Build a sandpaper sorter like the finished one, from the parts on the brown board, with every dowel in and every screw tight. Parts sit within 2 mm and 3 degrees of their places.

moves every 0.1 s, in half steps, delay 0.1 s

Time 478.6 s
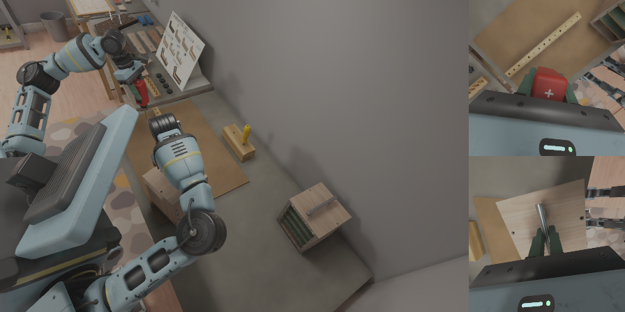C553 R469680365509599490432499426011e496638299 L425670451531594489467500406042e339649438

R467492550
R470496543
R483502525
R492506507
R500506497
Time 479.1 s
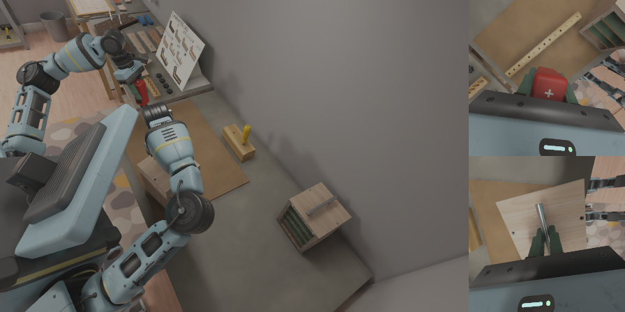C553 R462682376509599490433499426011e489638311 L425670451531594489467500406042e339649438

R500502497
R500502497
hold
hold
R500504500500500500533
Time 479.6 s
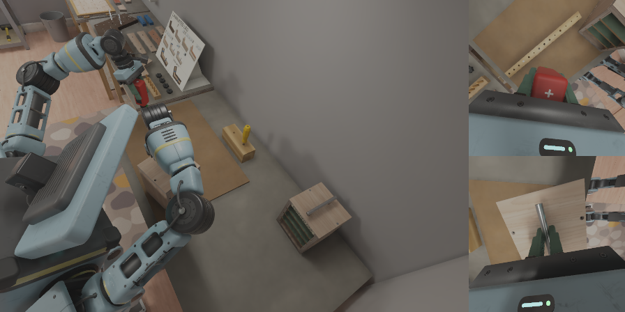C553 R462683376510599490433499426011e489639311 L424670451531594489467500406042e339649438

R500496500
R497472503
R493448505
R492440507
R493442505
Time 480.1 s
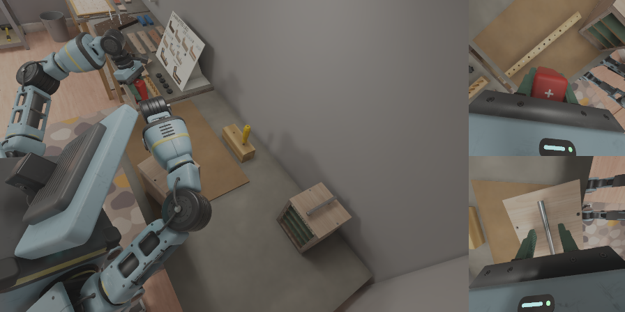C553 R462675376510599491433499426044e487637312 L425669451531594489467500406042e339649438

R496464502
hold
hold
hold
B498498503
B491493511
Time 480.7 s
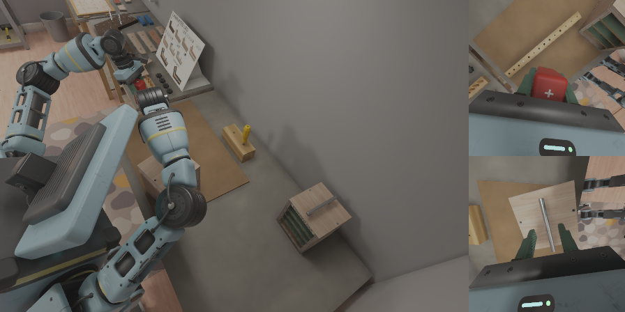C553 R461669377510599490433499426044e483634313 L424670451531594489467500406042e339649437

B482485523
B474477534
B468471542
B463468548
B462466550
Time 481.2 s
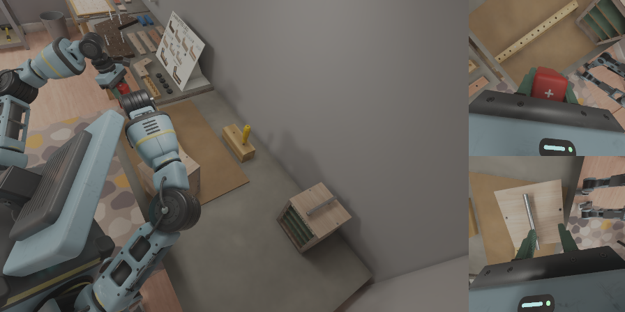C553 R451669371510599491440499420044e480634309 L408670441532594492476500403042e324649420

B463467549
B466470544
B472475538
B479482528
B488490517
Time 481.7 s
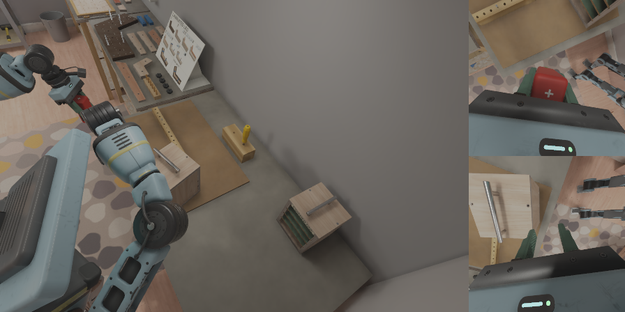C553 R435669357512599494455500411044e474634302 L380669419533594498493500400042e301649384

hold
hold
hold
hold
hold
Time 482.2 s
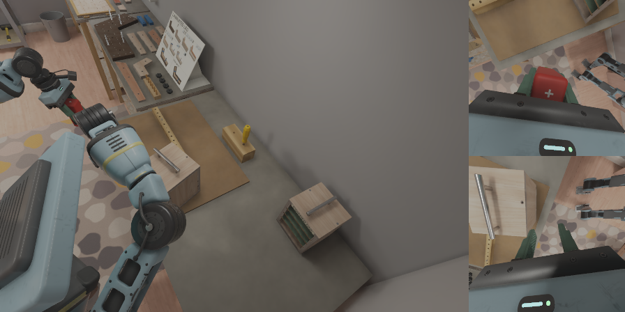C553 R432669356512599494457499410044e473634301 L376670416533594498496500400042e298649379

hold
hold
R532500502e514488483 L525470482500506500500
R563500502e530486473 L551440462500510500500
R580498500e537496473 L566424453500512500500
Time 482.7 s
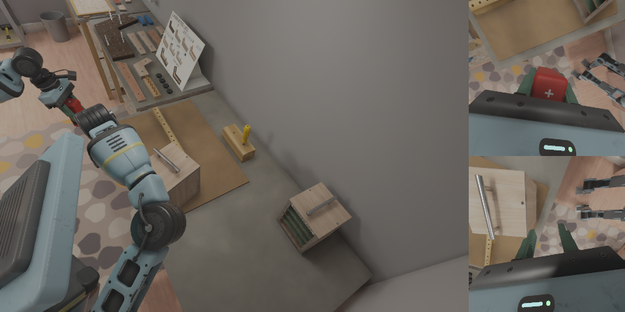C553 R436669356512599494457499410044e476632298 L379666413533594497493500400042e302646379

R580500503 L565426455500512500500
R576500505 L561430457500512500500
R574500504 L560430458501512498500
R576500502 L561430457500512500500e563454486
R576500502 L562430455500512500500e569448481
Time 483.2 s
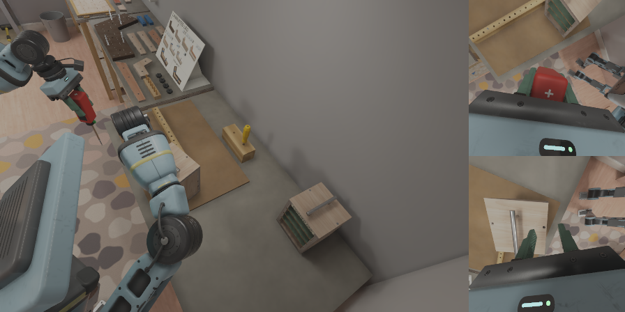C553 R455669357512599494457499410044e483634294 L394648402533594494483500401042e316637379

R576504502 L565434455500512500500
R574510504 L567442452501512498500
R574516504 L573452448501512498500
R572518504 L577464446500512500500
R570522503e521512486 L582478443500512500500e574476469
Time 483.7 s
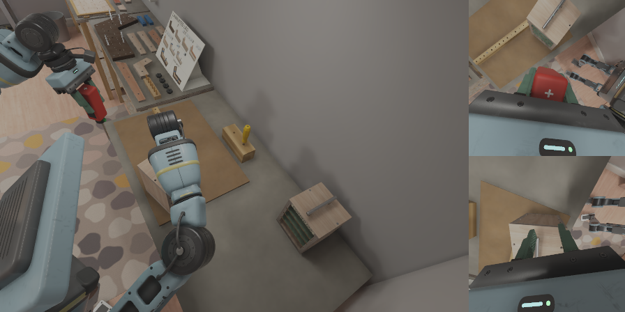C553 R476671357512599493457499410044e491638290 L412632389532594491472500404042e336626373

R570528503e520514488 L583490441500512500500e569482469
R567534503e522520489 L581496442500512500500e572488468
R564538503e519524492 L582500443500512500500e573494467
R564540503e518524494 L583498441501510498500e577496459
R564540503e515522494 L583498441501510498500e582498453
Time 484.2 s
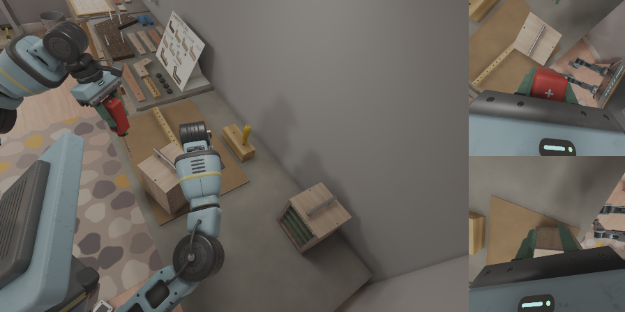C553 R495679358512599493457499410044e496643287 L435629373530595487461500408042e357621364

R563540502 L582498440500512500500e587500440
R562538503 L577500446500512500500e587504434
R559538504 L548512467e544508468
R554534503 L514524489500502500500e497508510
R533522504 L496518505e484508520
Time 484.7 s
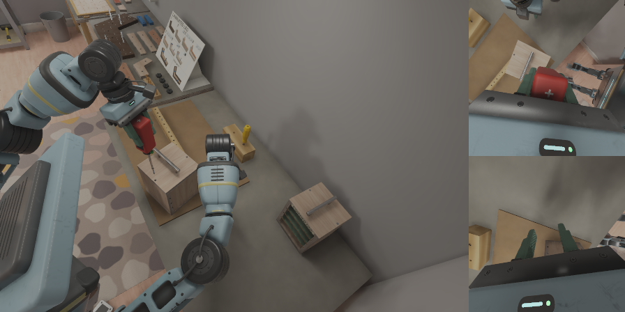C553 R512690359512599493457499410044e500649287 L455631359529595485452500412042e377622351

R514510501 L495508503e491504511
R506502499 Le496500502
hold
hold
L499498502
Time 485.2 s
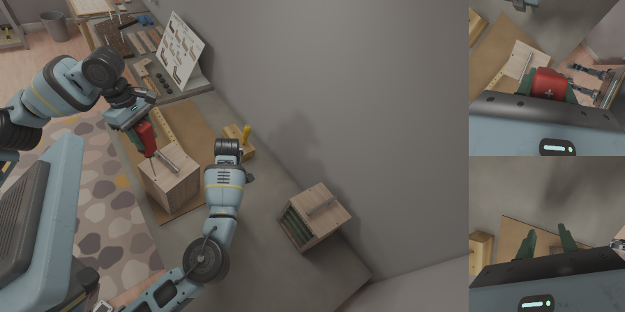C553 R517693359512599494457499410044e500651287 L455634359529594484452500412042e375623354

hold
hold
L496510499
L493520499
L494520501
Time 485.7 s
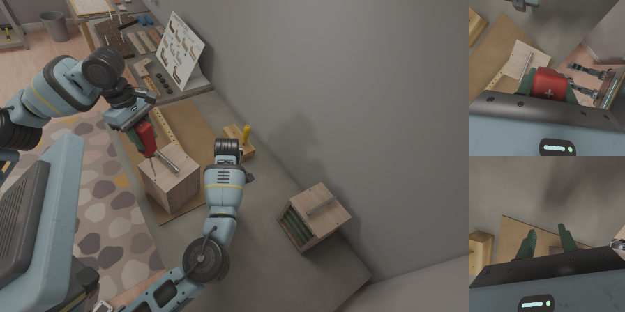C553 R517693359512599494457499410044e500651287 L454635359529595484452500412042e374623355

L496516499
L500510497
L500506500
L500504500
L499504502
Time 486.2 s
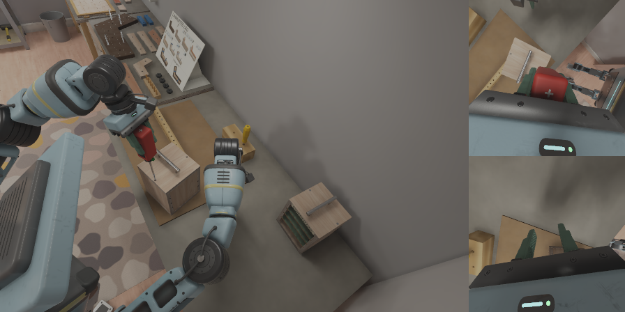C553 R517693359512599494457499410044e500651287 L454639359529594484452500412042e371625359

hold
L498500499
hold
hold
L500504500
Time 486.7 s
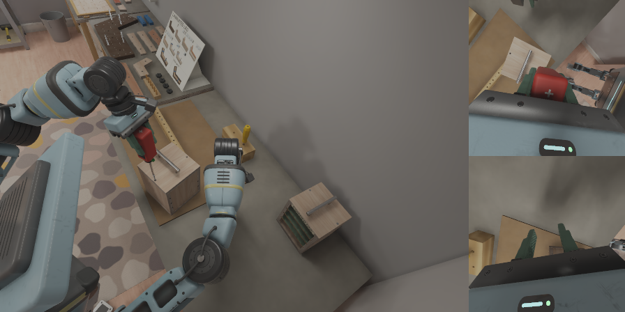C553 R517693359512599494457499410044e500651287 L453640359529594484452500412042e370625360

L500510500
L500512500
L499510502
L499508502
L500506500
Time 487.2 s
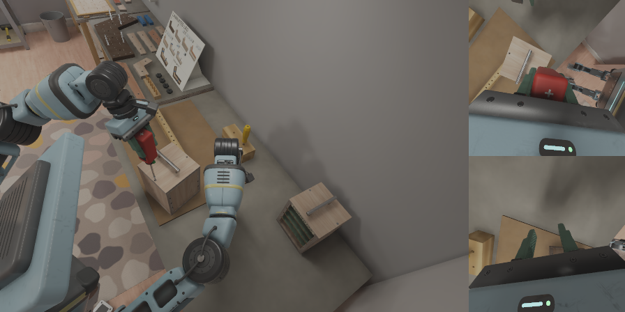C553 R517693359512599494457499410044e500651287 L454643359529594484452500412042e369626362

L500506500
L500506500
L500506500
hold
hold
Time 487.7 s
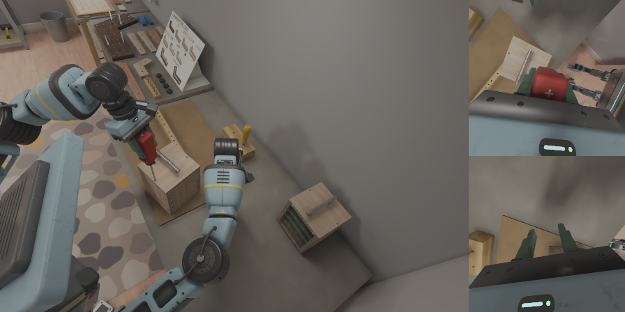C553 R517693359512599494457499410044e500651287 L453643359529594484453500412042e369627362

hold
hold
hold
L500508500
L500510500
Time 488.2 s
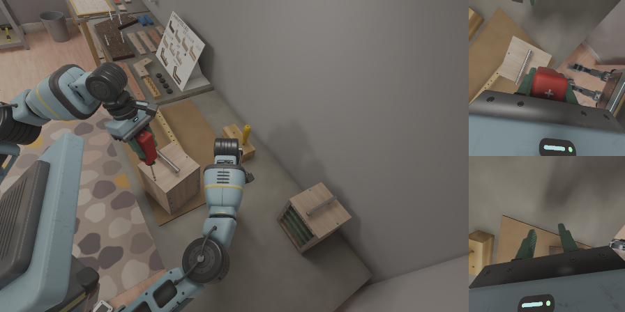C553 R517693359512599494457499410044e500651287 L453643359529594484453500412042e369627362

hold
L502512501
hold
hold
hold
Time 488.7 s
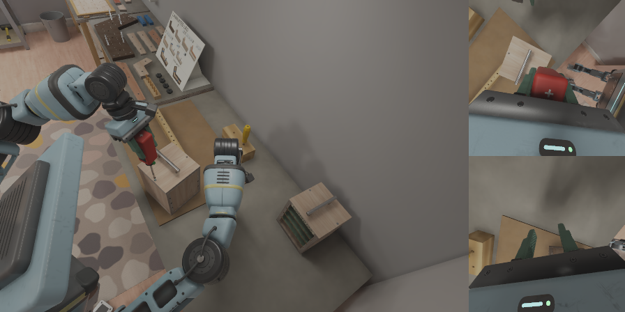C553 R517693359512599494457499410044e500651287 L453644359530594484453500412042e368627363

hold
hold
L500512503
L500516503
L500518503
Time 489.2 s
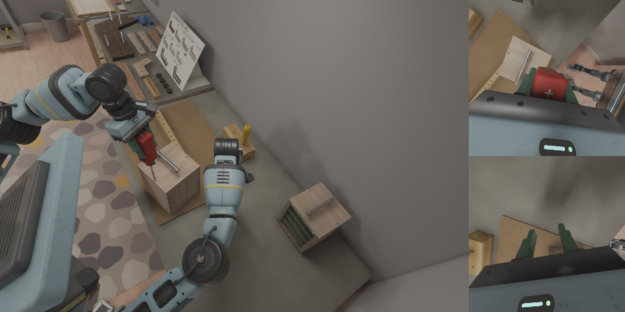C553 R517693359512599494457499410044e500651287 L453644359530594484453500412042e368627363

L500522503
Le497502503
hold
L503522503
hold
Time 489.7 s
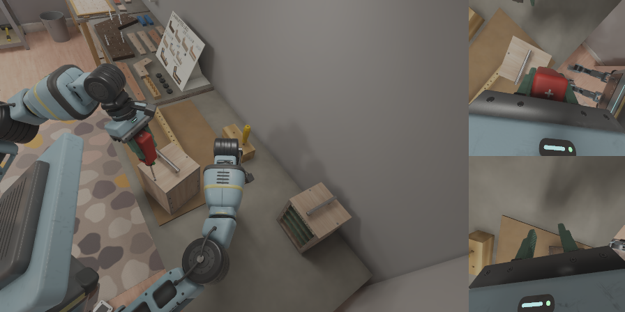C553 R517693359512599494457499410044e500651287 L453644359531594484453500412042e367627363

hold
L502522501
hold
hold
hold
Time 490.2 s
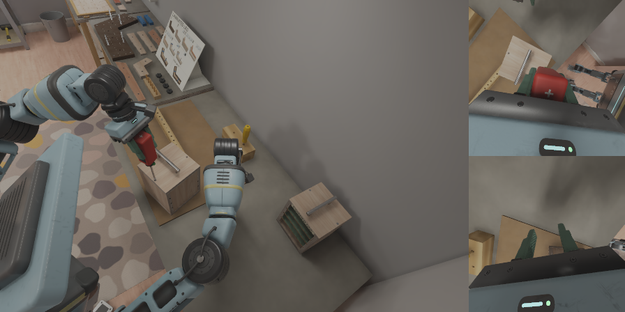C553 R517693359512599494457499410044e500651287 L453645359531594484453500412042e367627364

L503520503
hold
hold
L502520501
hold
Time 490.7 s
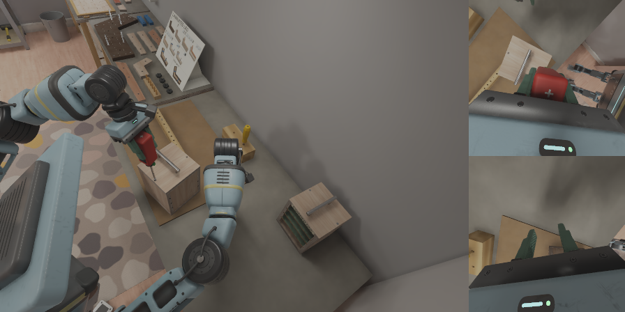C553 R517693359512599494457499410044e500651287 L453645359530594484453500412042e367627364

hold
L503520503
hold
hold
hold
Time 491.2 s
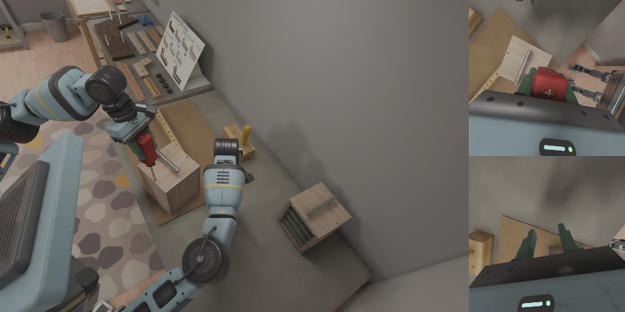C553 R517693359512599494457499410044e500651287 L453645359530594484453500412042e367627364

L502520501
hold
hold
hold
hold
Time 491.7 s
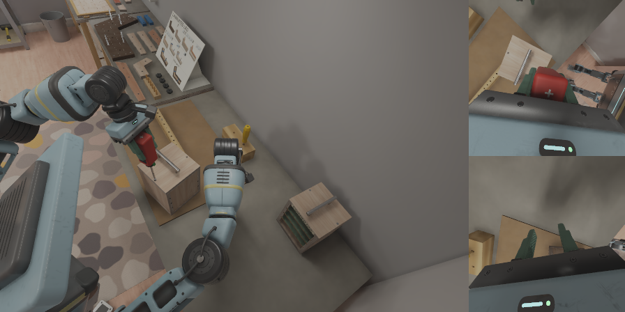C553 R517693359512599494457499410044e500651287 L453645359530594484453500412042e367627364

L502520501
hold
hold
hold
L503520503
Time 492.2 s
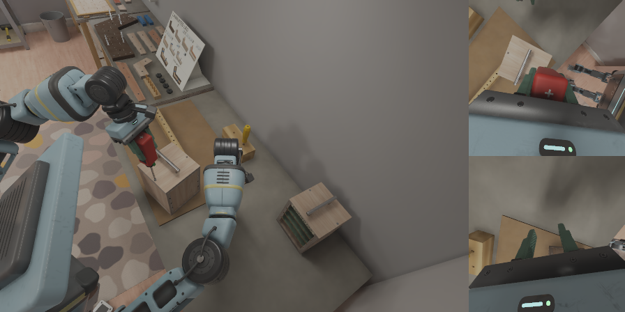C553 R517693359512599494457499410044e500651287 L453646359531594484453500412042e367627364

hold
hold
hold
hold
hold
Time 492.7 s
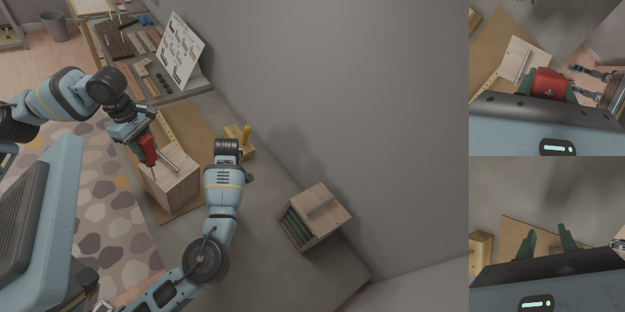C553 R517693359512599494457499410044e500651287 L453646359530594484453500412042e367627364

L502518501
hold
hold
L500520503
L500522503
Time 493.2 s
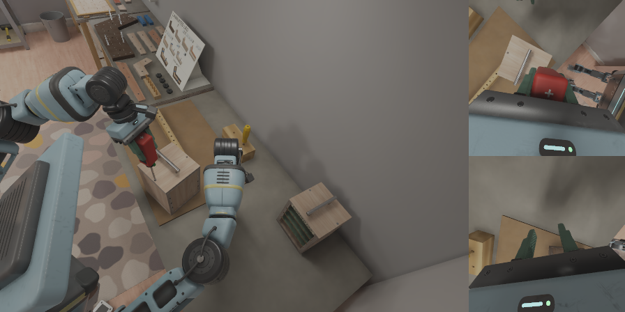C553 R517693359512599494457499410044e500651287 L453646359530594484453500412042e367627364

hold
hold
L503522503
hold
hold
